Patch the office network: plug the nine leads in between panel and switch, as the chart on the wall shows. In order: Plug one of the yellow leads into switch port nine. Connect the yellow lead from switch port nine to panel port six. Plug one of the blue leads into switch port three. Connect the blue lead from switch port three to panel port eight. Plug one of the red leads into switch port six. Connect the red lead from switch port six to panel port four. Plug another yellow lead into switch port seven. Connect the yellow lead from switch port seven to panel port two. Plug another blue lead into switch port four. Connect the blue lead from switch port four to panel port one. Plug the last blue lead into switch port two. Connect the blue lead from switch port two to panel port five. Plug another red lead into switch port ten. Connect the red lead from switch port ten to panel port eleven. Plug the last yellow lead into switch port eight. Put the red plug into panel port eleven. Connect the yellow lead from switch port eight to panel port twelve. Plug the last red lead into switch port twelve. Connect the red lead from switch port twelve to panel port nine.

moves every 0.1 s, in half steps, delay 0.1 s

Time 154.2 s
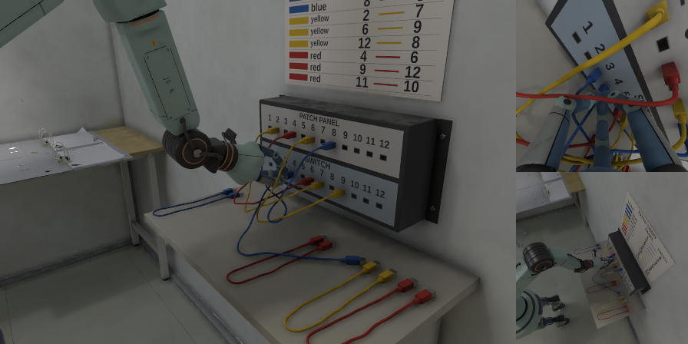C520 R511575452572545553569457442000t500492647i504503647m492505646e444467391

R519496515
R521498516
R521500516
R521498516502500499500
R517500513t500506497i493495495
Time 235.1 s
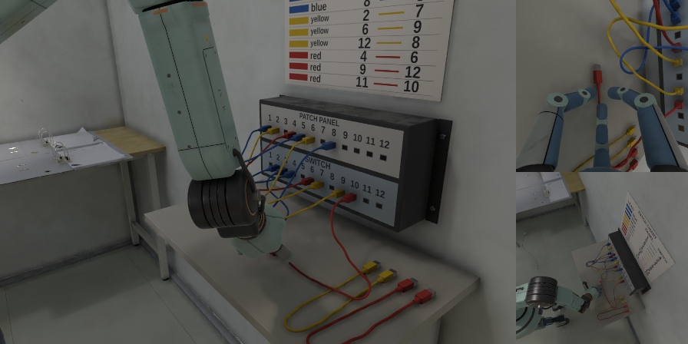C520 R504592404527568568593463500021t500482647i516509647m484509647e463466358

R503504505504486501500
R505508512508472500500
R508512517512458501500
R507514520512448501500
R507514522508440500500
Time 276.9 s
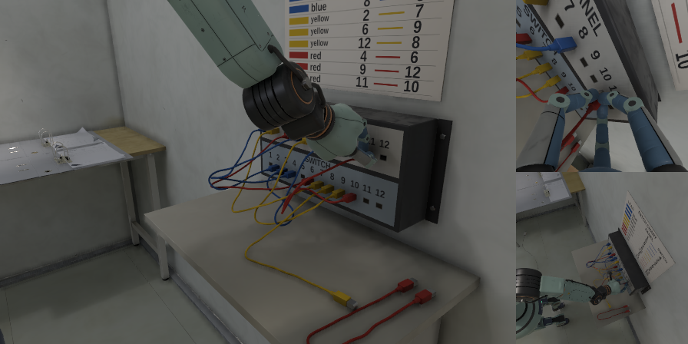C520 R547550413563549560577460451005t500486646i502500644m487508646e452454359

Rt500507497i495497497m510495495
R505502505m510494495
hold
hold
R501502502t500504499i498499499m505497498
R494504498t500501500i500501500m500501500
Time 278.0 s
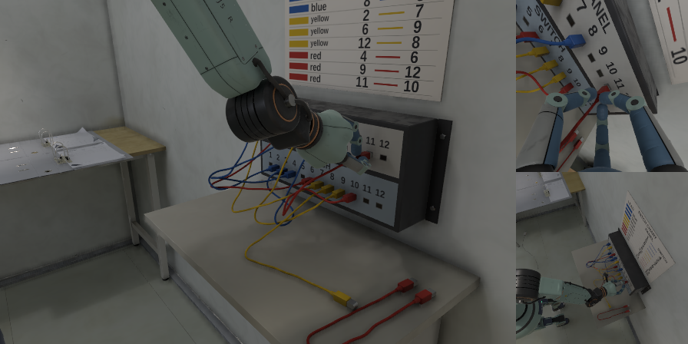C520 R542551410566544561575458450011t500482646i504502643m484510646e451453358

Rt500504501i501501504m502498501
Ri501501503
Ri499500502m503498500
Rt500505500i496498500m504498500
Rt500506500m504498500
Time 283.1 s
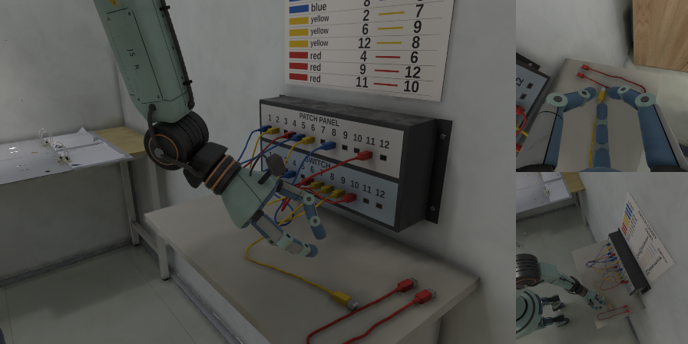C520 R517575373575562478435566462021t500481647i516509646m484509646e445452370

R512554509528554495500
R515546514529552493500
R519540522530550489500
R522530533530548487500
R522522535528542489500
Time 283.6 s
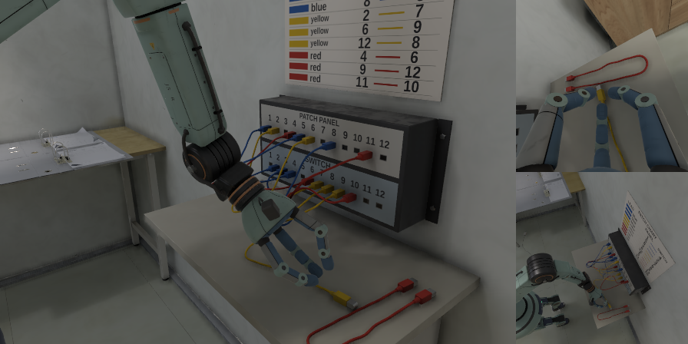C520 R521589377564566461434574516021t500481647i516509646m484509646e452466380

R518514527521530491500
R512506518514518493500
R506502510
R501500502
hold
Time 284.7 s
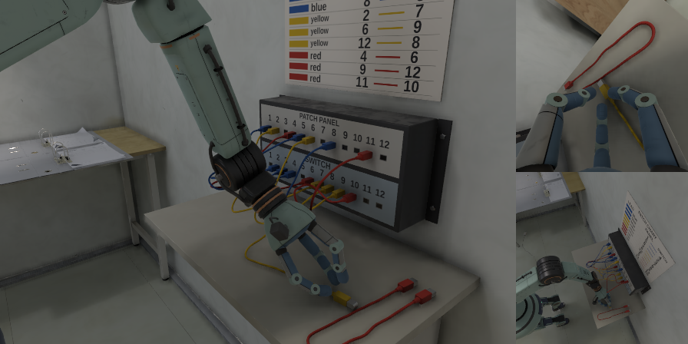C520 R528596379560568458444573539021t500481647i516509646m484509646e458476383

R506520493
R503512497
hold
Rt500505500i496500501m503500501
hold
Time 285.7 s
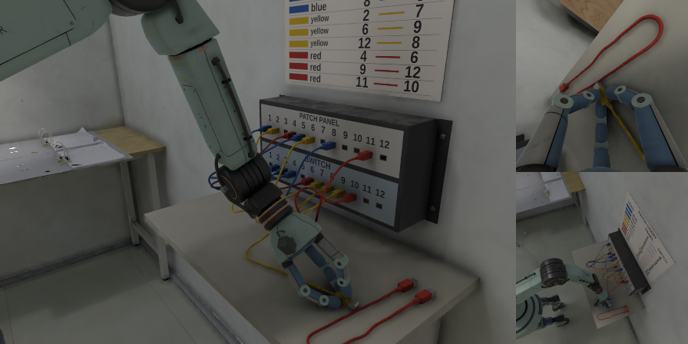C520 R530600378560568459444573539012t500489647i514506646m486506646e460479382

Rt500502498i497500499m503500499
Rt500505497i492497497m508497497
Rt500508495i487495494m512495494
Rt500508496i487495494m513495494
R496494499m512495494
R493488496
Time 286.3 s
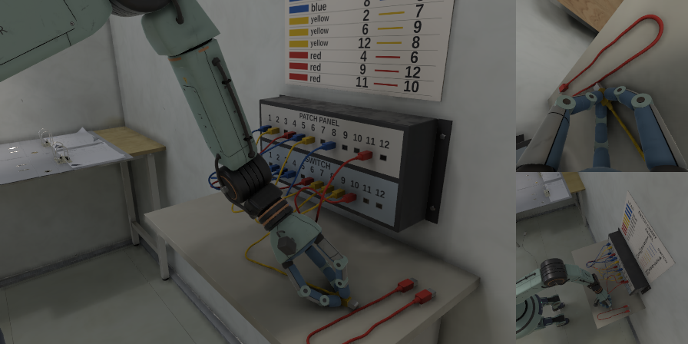C520 R530600378560568458444573539007t500493645i513505646m487506645e461479382

R486476490i488495493
R479466484i487495493
R476456481t500505498
R475456483m512496494
R483464487
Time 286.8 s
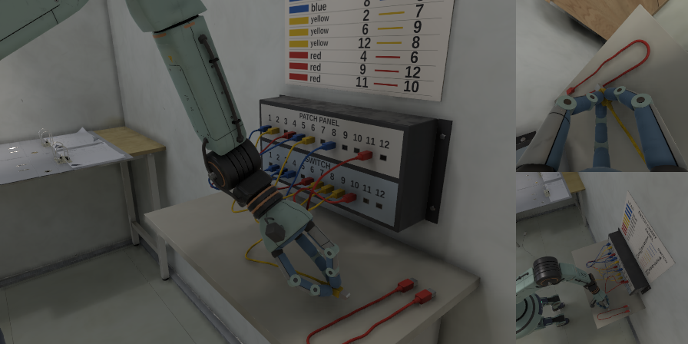C520 R525592374560568459444573539006t500494645i512505646m487506645e457471380

R490474491
R495486495t500504497i487496493
hold
hold
Rt500504498m513496494
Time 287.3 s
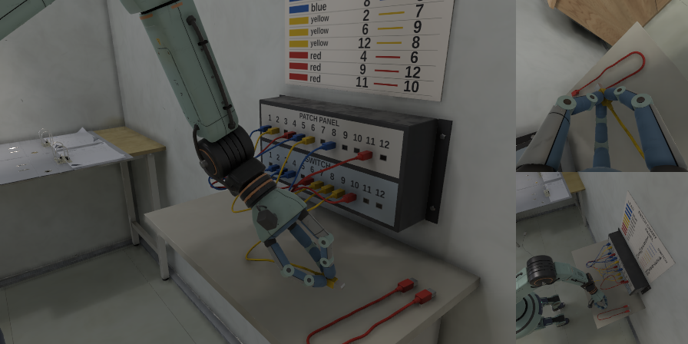C520 R523587373560568459444573539006t500494645i512505646m487506645e454465377

hold
Ri486496493
hold
Rm513496493
hold
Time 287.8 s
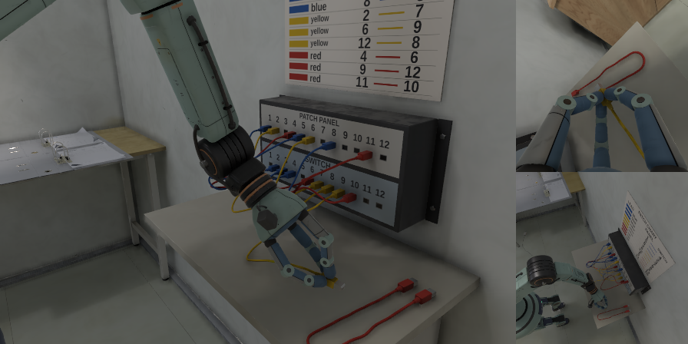C520 R523587373560568459444573539006t500494645i512506646m487506646e454465377

R499490502503496505500
R501474504504490509500i486497493
R500456506506480516500t500503499
R500446508509472521500
R500438508511466520500m514497493
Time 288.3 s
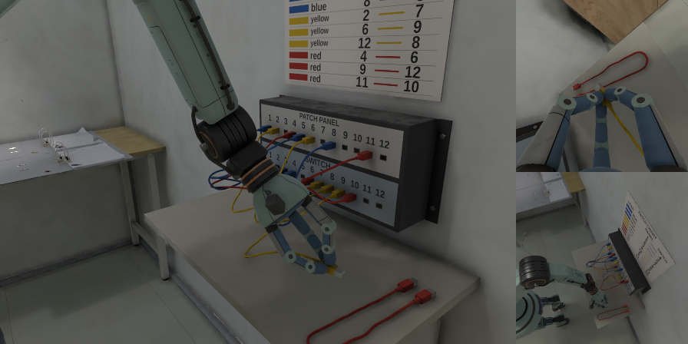C520 R523580374558575467434566535006t500494645i512506646m487506645e451459373

R502434509512462516500
R502434509512460511500
R503436511511458507500
R505440512510454503500i486497493m513497494
R507444514509454498500
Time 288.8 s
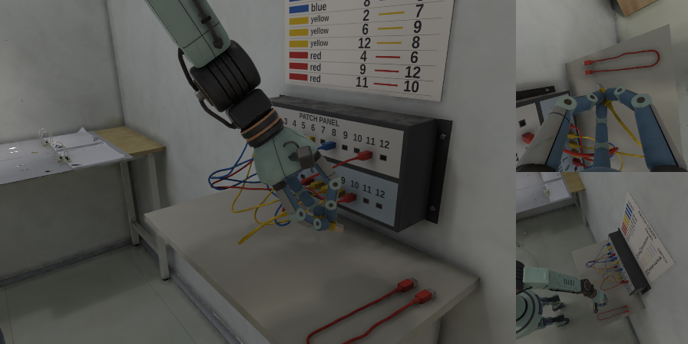C520 R524563378555583497418555513006t500494645i512506646m488506645e439444360

R509456515508460494500
R507470514505468495500i485497493m514496493
R509476515504472493500t500502499
R512478516504472491500
R519478523506464485500i485497492
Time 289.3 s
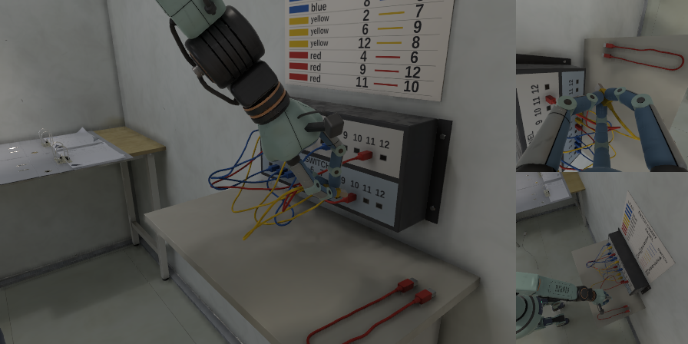C520 R526553383556580521420559489007t500494645i512506646m487506646e433439353

R525480531507458481500
R534488538504456476500
R538498543504458476500m514497493
R542502544504464478500
R541504542503470480500
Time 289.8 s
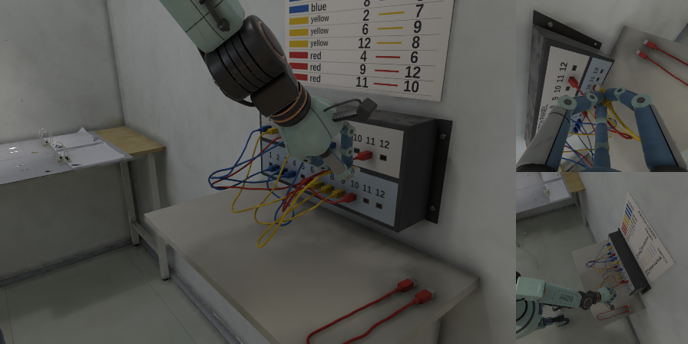C520 R534549393558567546442574465007t500494645i512506646m487506646e439442352

R542504538502480484500
R541504533501490490500
R534504528
R524504519t500507496i488494494m511494494
R512502509
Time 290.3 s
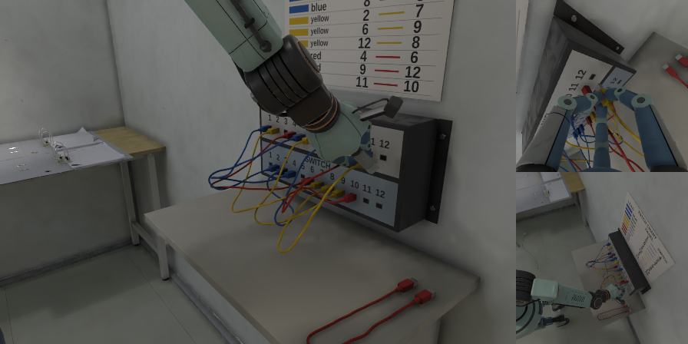C520 R545550403558561554454579459007t500494645i512506646m487506646e448449354

hold
Rt500506497
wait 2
Rm512495494
R504500501
R513498507501502498500
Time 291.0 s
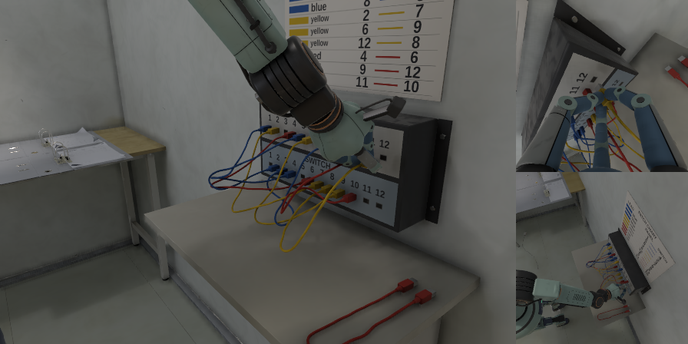C520 R546551404558561554454579460006t500495645i513506646m487506646e449450355

R516498510
R512500509
R507500504
R507500504
R507500506
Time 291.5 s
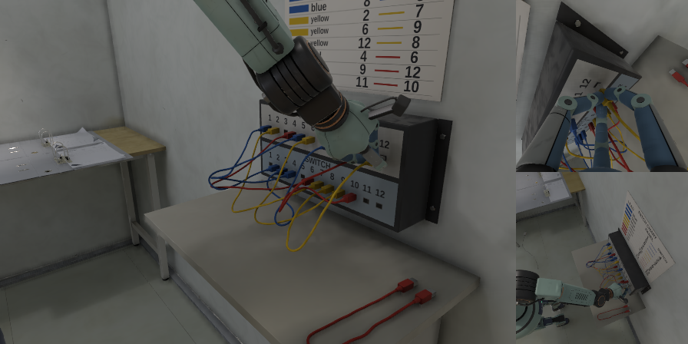C520 R548550405559561554454580460006t500495645i513506646m487506646e451451356

R509500506
R511500507
R514502510
R513502512
R510500509
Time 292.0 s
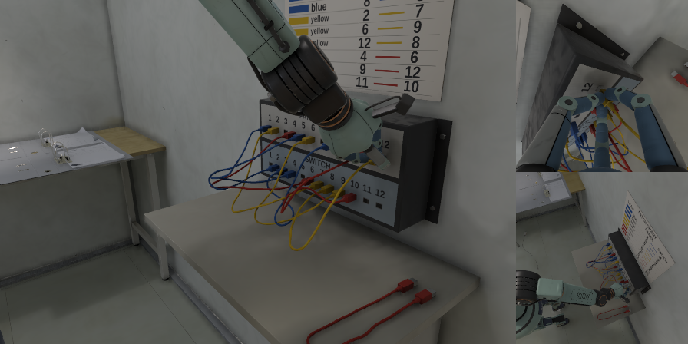C520 R550550407559561554454579460005t500496644i513506646m488507646e452453357

hold
hold
hold
hold
hold
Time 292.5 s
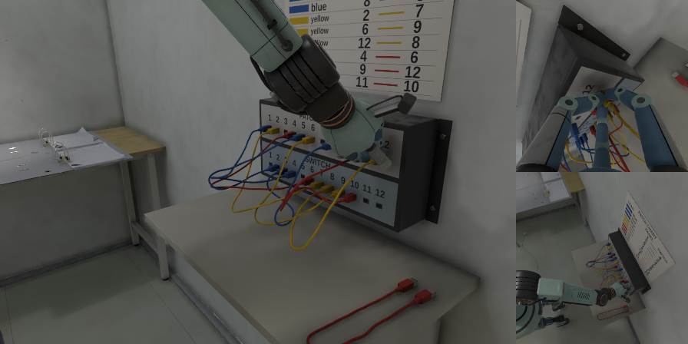C520 R551550407559561553454579460005t500497644i513507646m488507646e452453357

hold
hold
R503502503t500503498
R496504501502500499500t500499499i491496495m508495496
R488504497506498491500t500491502i498500499m501499499
R484504492512498485500t500487503i502503500m497503501
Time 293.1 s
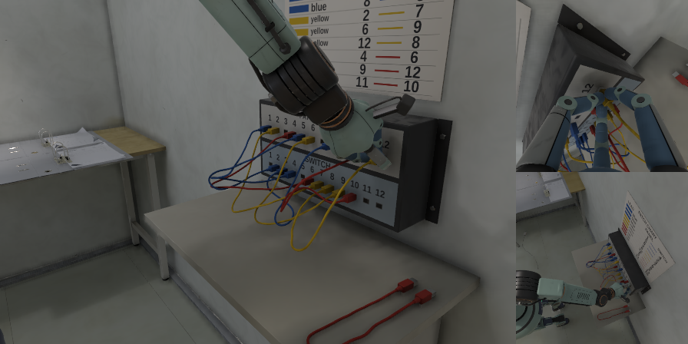C520 R550550407559559554455580461006t500495644i513505646m488506645e452453356

R479504486513498481500t500487502i502504500m496505501
R479504484513498481500t500492501i501504500
R488502491509500488500i501503500m495506501
Ri501501500m496504501
Rm497503501
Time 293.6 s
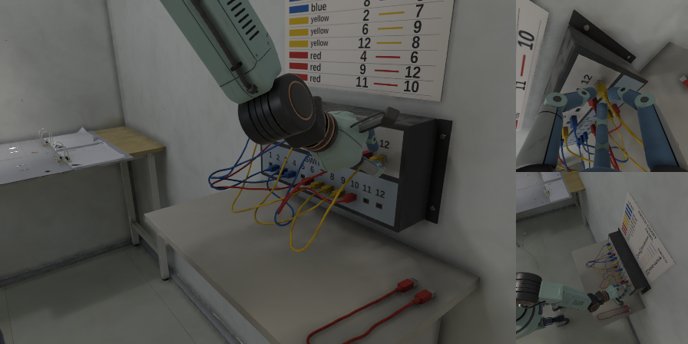C520 R547551404566545560467589469021t500482646i516510646m485509646e453453355

R498502499t500504500i496497500m502499501
Rm503498500
Rt500504500m503497500
Rt500504500i496498500m504497500
Rt500504500i496498500m504497500
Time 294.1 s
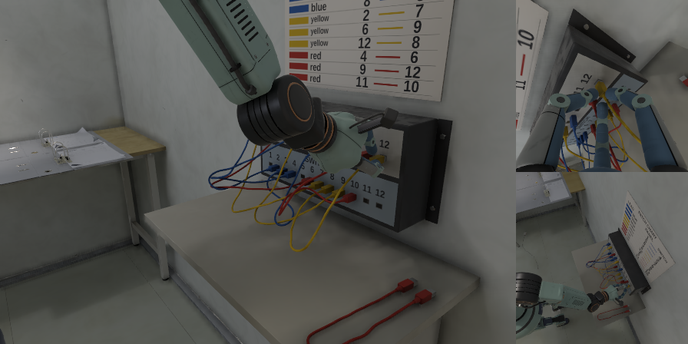C520 R546551404566545560467589469014t500486646i513507646m487508646e453453355

Rt500504500i496498500m504497500
Rt500504500i496497500m504497500
Rt500504500i500499500m504497500
Rt500504500m500500499
Rt500504500i500500499m500500499
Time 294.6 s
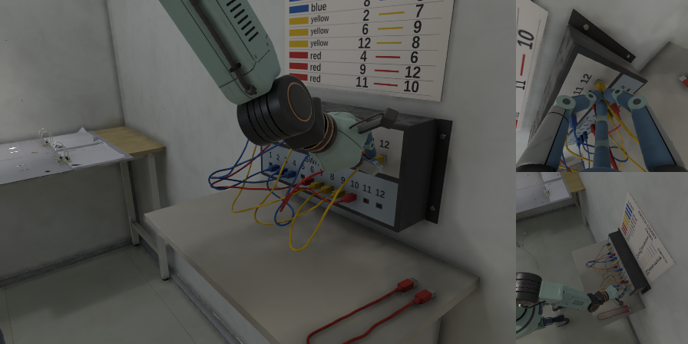C520 R546551404566545560467589469005t500492646i510505647m490505647e453453355

Rt500504500
R505498503t500504500
R511498507t500505497i492496496m507496496
R513498512i491495496m508495496
R517498515t500504498i491494496
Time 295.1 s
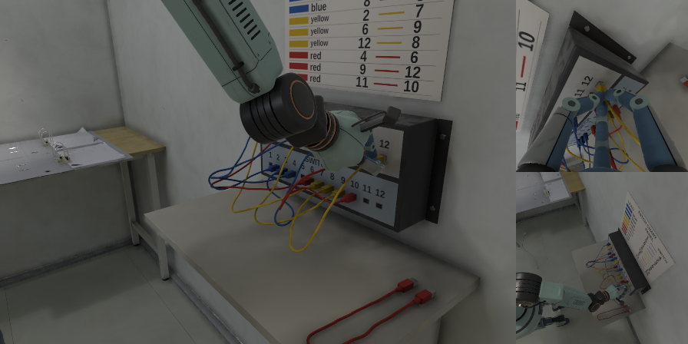C520 R547551404566545560467589469002t500497646i510507647m490506646e453453355

R521496516
R523498516
R519500515
R513502512t500501499
R501504504t500497500i495495497m507496497
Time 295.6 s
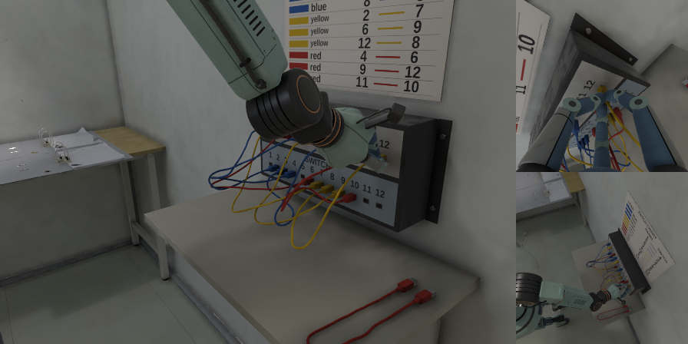C520 R549550405566546560466589469002t500499645i510508647m488507647e454454356

R490504497t500491501i500498499m502499499
R490504497t500487501i503501499m498502499
Rt500489501i504502500m497503500
Ri504503500m496504500
Ri502501501m496503501
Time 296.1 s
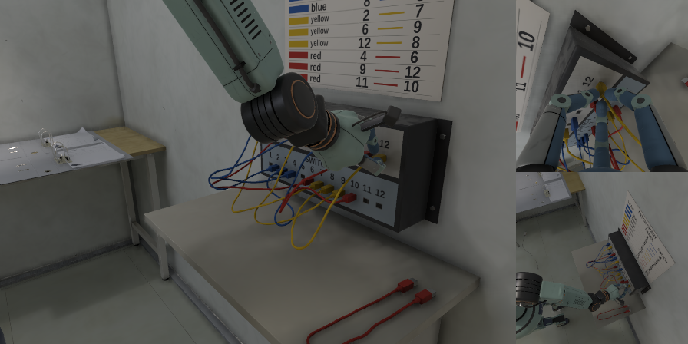C520 R548550405566545560467589469012t500485646i513507646m488506646e453453355

Rm496503501
hold
hold
R481488487t500497500i502502499m495504501
R464482470498500499500
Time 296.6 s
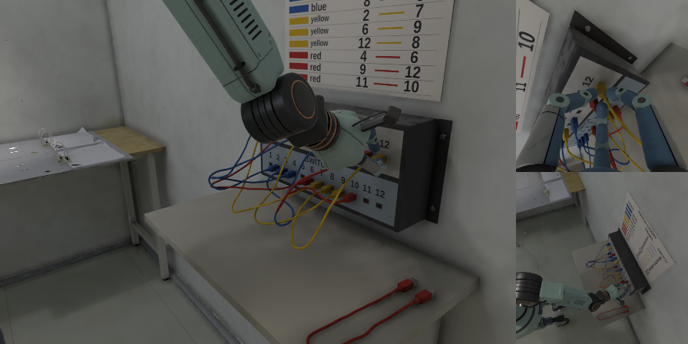C520 R547550405566545560467589469016t500484646i514508647m486508646e453454355

R463494445497506503500i502501500m495503501
R475516423494514509500m499500500
R495538416491518512500m502498499
R509554418490518514500
R519572428492518514500
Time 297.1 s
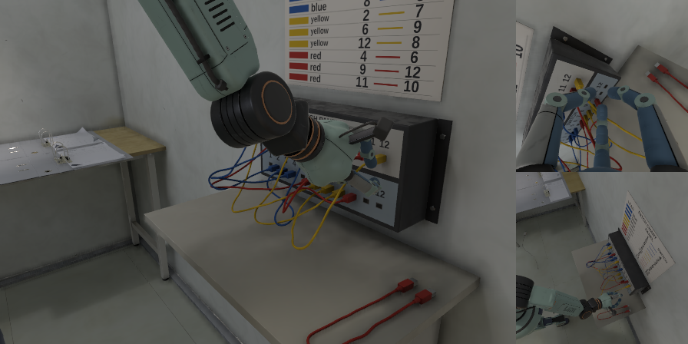C520 R541554386568552551458585468022t500481646i516509647m482510647e449448350

R525584444492516514500m501499500
R528594472490512514500
R533596494491508512500
R530596510493504511500
R526586517494502509500
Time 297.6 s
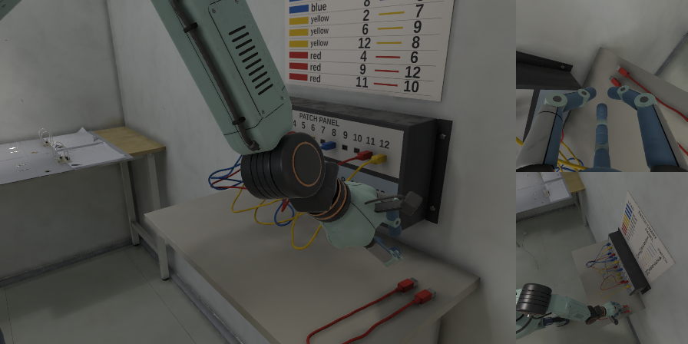C520 R549578377566564539445577467021t500481646i516509647m484509646e462461349

R521564516497502505500
R514544510497502503500
R507520506
R501506502
hold
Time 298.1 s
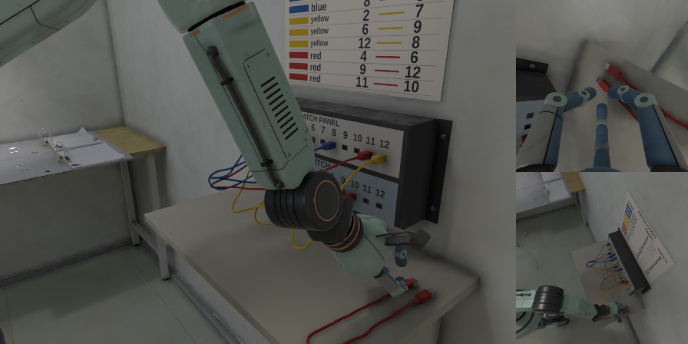C520 R553592380564568536441573466021t500481646i516509647m484509646e470473353

hold
R514514508
R530528518500498500500
R532532519
R525528515
R514524508
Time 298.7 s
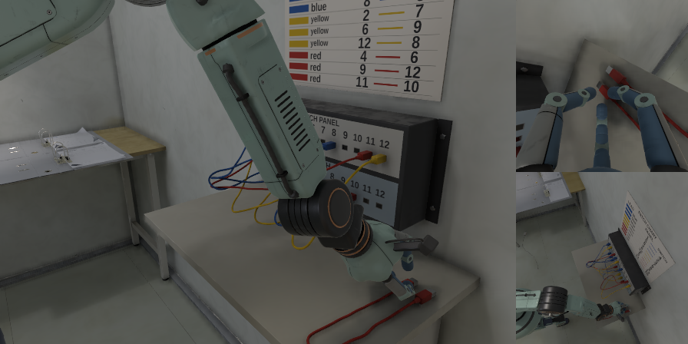C520 R557596383563568537441573465021t500481646i516509647m484509646e473479354

R507520504
R504512501
hold
Ri501503500m500503501
Rt500504500i496500501m504501501
hold
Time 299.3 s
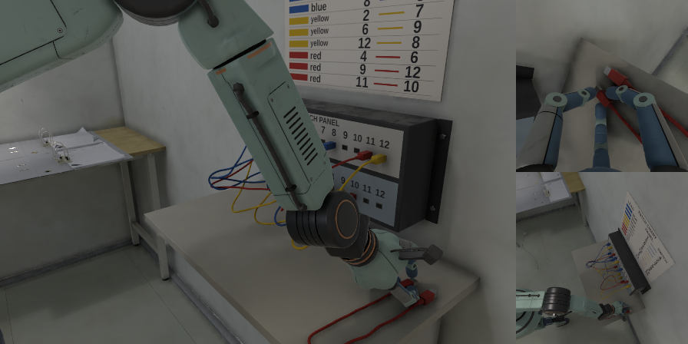C520 R559600384563568537442573465019t500481646i515507646m484506646e475483355

Rt500505500i496500501m504500501
Rt500505500i500502500m500502500
Rt500504500m500503500
Rt500505500
Rt500505500
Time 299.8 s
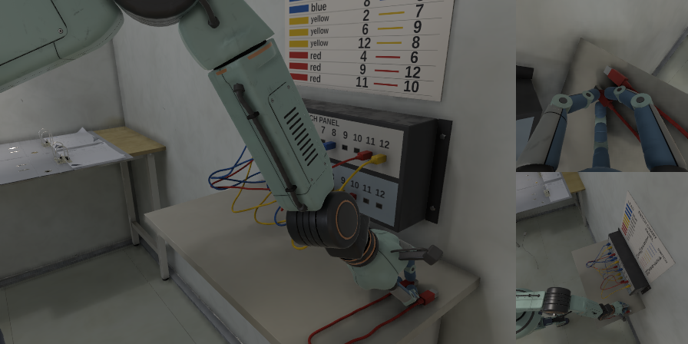C520 R560600384563568537442573465012t500488646i514505646m486505646e475483355

Rt500503500
Rt500502498i495499498m505500498
Rt500505496i490496495m510496495
Rt500508495i486494493m513495493
R500496500i487495494m512495494
R498488499
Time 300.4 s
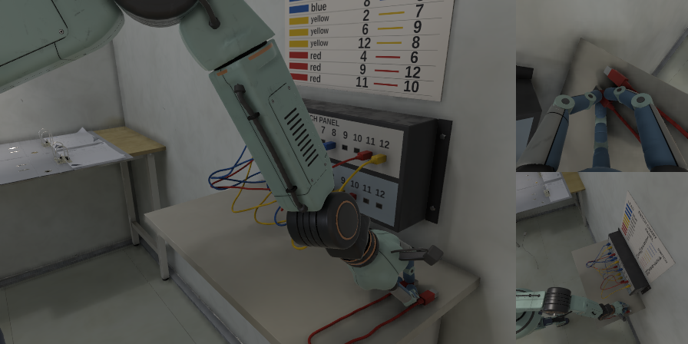C520 R560600384563568537442573465008t500492645i512505645m487505645e475483355

R498476499t500506497m512496494
R500464500
R500456500t500504498m513496494
R500456500
R500464500
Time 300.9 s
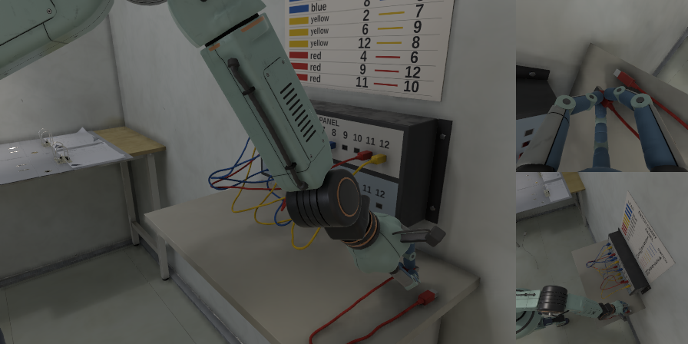C520 R560592384563568537442573465007t500493645i512505646m487505645e472477354

R500474500i487496493
R500486500
hold
hold
R485490511502498501500
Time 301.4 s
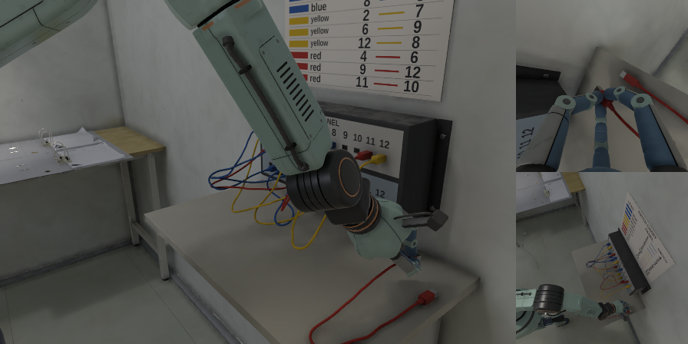C520 R560587384563568537441573465007t500493645i512505646m487505646e470473354

R467478522502496499500
R450466534503494497500
R437462542505492497500m514496493
R436458545505492495500
R445462545503492495500i486496493
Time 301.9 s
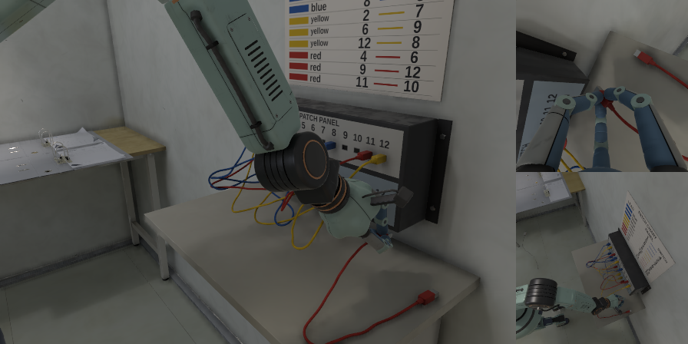C520 R548579392563565542445576465006t500493645i512505646m487505646e464465356

R473472547503492495500t500506497i488495494m512495494
R504486547
R524498535
R525502523
R516502510
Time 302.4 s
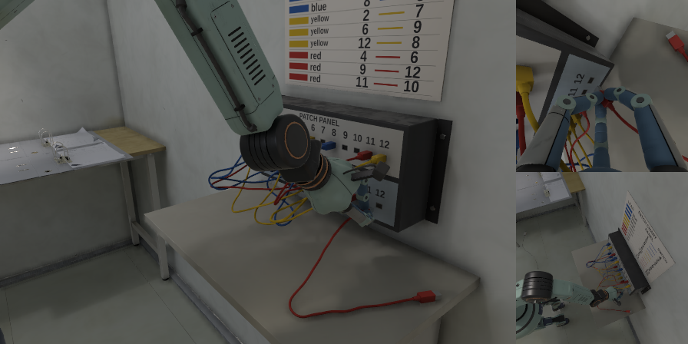C520 R545574403563563546449578464006t500494645i512505646m487505646e459462361

R505500503
hold
hold
R507500506499500498500
R512500509
R510500509499502498500
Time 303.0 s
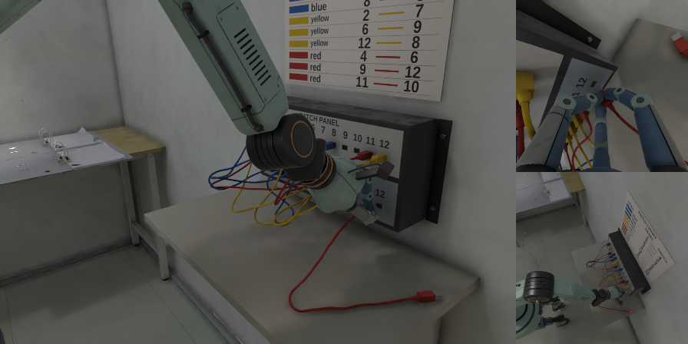C520 R547574404564562546449578464006t500494645i512505646m487505646e460463362

R507500506
R507500504
R507500504
R509500506
R509500506
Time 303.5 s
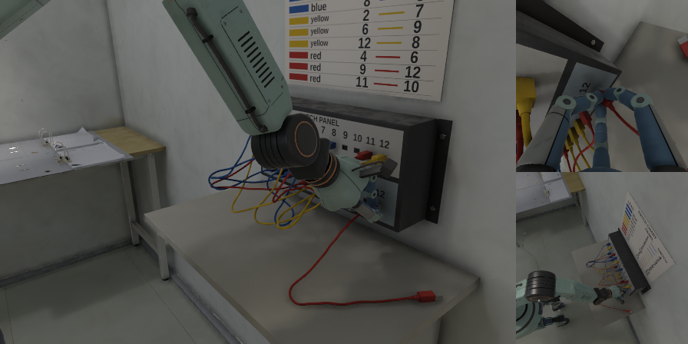C520 R549574406565562545450579464006t500494644i512505646m487505646e461464363

R511500507
R512500509
hold
hold
hold
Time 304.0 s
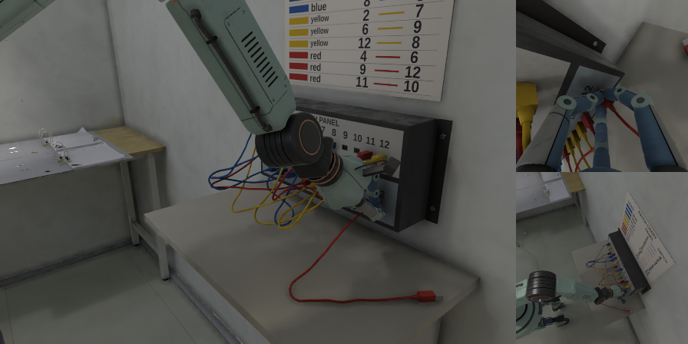C520 R551574407565562545450579464006t500495644i512506646m487506646e461465363

R503500503
R500502500t500500499i492496496m508497496
R491504496506498491500t500492501i499501499m501501499
R482504489513498483500t500487503i504504501m497504501
R477504484516500477500t500487503i504505501m496505501
R477502484516500477500t500490502i504505501m497505501
